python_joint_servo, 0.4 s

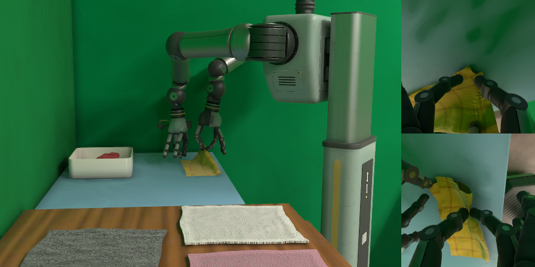R joints 95 24 -114 110 -60 -10 -45, 482 -54 68, 14 13 -98, -76 -62 -19, 0, tips 0 -8 146, 23 78 145, 0 9 147, -23 78 145. L joints 92 -2 -120 63 -64 20 -103, 568 -18 38, -10 -3 -99, 16 -99 2, 16, tips 0 18 145, 23 -102 129, 0 -15 146, -23 -102 130. Torso joints 719. Base. Camera -614 1600 425, 55 -82 -15, -83 -56 0
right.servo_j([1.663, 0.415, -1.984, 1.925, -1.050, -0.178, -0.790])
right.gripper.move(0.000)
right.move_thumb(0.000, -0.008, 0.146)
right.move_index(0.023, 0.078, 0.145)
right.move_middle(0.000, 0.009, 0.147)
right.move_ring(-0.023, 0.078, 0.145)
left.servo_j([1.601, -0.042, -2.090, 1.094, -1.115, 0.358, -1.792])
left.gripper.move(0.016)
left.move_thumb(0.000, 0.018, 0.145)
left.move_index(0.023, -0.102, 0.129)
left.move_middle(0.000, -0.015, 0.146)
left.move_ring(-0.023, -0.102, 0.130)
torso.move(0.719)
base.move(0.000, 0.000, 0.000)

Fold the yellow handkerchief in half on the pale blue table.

right.move_thumb(0.000, 0.010, 0.136)
right.move_middle(0.000, -0.017, 0.133)
left.servo_j([1.607, -0.087, -2.126, 1.043, -1.124, 0.397, -1.866])
left.gripper.move(0.009)
left.move_thumb(0.000, 0.018, 0.144)
left.move_middle(0.000, -0.014, 0.146)
left.move_ring(-0.023, -0.104, 0.129)
